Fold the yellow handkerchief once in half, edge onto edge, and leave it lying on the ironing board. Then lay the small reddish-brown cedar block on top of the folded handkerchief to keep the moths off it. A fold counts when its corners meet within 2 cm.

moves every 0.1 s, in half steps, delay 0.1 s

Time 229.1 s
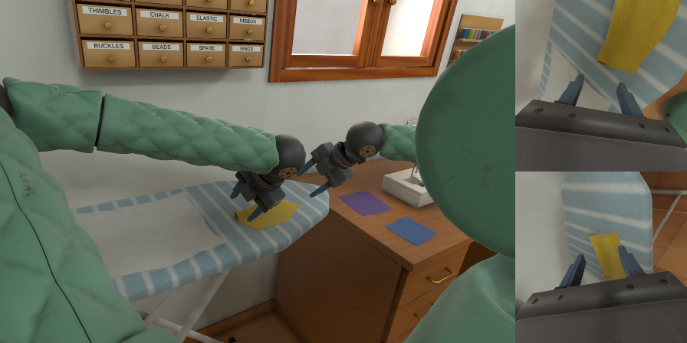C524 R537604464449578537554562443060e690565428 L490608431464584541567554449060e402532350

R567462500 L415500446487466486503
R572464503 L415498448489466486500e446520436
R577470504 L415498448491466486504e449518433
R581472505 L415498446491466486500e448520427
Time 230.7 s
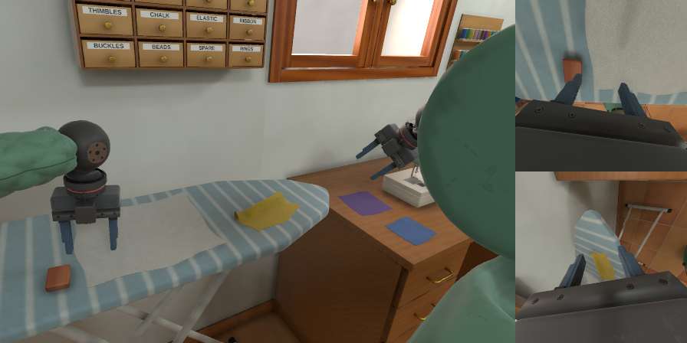C524 R576591468449578537554562443060e717578397 L418611387496600500594504534067e364554274

R502498498 L450520468
R502498498 L469516480
L481512490
L492506493
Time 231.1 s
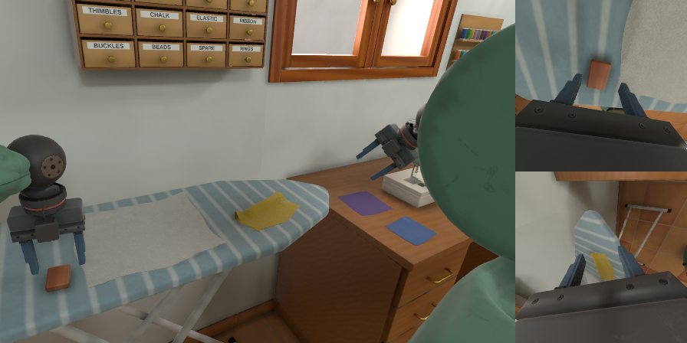C524 R577591468449578537554562443060e717578397 L407616380500600500591500541067e363559262

hold
hold
hold
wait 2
L500500500
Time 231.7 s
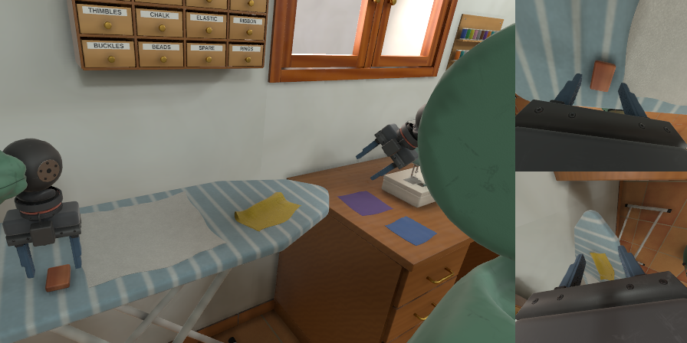C524 R577591468449578537554562443060e717578397 L406617380500600500591500541067e363559261

R502496498
hold
hold
hold
L502504498
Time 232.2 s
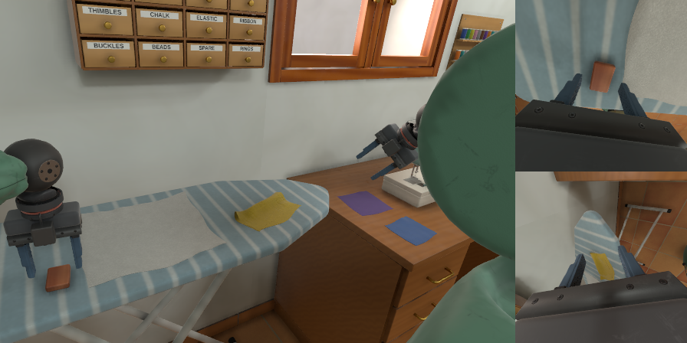C524 R577591468449578537554562443060e717578397 L406617380500600500591500541067e363559261

L502512500
L500518500500498500500
L500520500
L500518498
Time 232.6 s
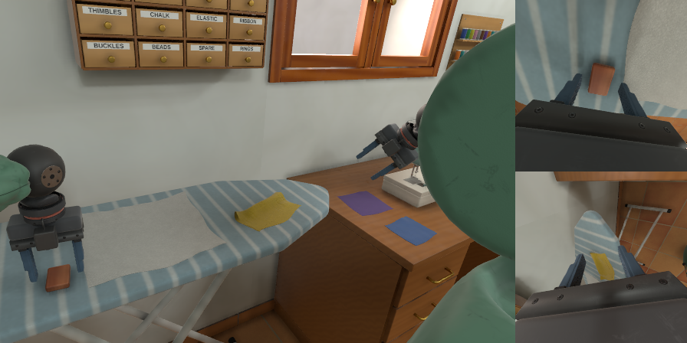C524 R577591468449578537554562443060e717578397 L406620380500600500591500542067e363560262

L500512498
hold
L500500498
L500498498500500500461
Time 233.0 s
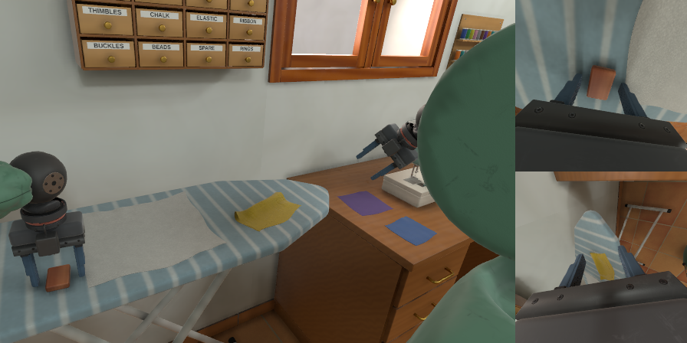C524 R577591468449578537554562443060e717578397 L406623381500600500591500542067e362561262

hold
hold
hold
hold
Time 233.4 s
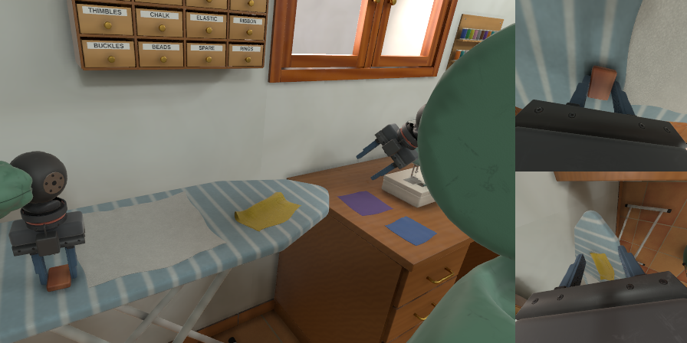C524 R577591468449578537554562443060e717578397 L406623381500600500591500542039e362561262

L499490496
L502482498
L504474499e502484512
L504470501
L502478502
